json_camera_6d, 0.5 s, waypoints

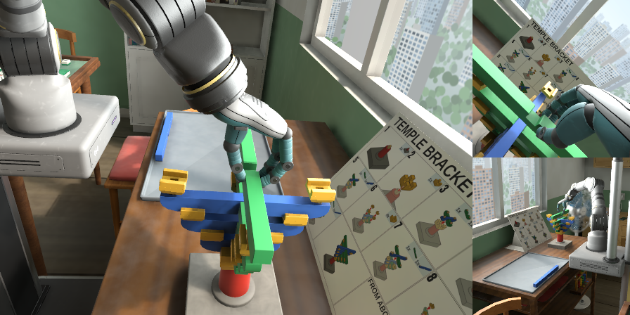R 20 21 405, -10 83 56, 99 4 11, 14, tips 13 26 104, 20 52 105, 5 52 105. Base. Camera 493, 10 -86 -51
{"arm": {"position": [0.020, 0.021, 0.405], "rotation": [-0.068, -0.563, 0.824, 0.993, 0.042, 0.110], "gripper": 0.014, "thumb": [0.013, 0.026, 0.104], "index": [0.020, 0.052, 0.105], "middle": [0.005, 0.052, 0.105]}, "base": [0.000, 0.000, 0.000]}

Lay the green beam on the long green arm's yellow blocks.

{"arm": {"position": [0.020, 0.024, 0.408], "rotation": [-0.067, -0.564, 0.823, 0.993, 0.042, 0.110], "gripper": 0.000, "thumb": [0.013, 0.036, 0.101], "index": [0.019, 0.048, 0.104], "middle": [0.005, 0.046, 0.102]}, "base": [0.000, 0.000, 0.000]}
